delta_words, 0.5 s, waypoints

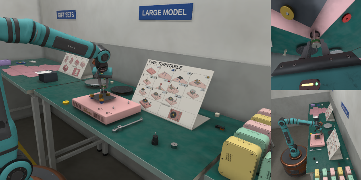R -183 357 1202, 0 91 41, -100 0 0, 31. Base. Camera 460, 1 30 95, 100 -3 0

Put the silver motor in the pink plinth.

R down 13 close 30 B500500500
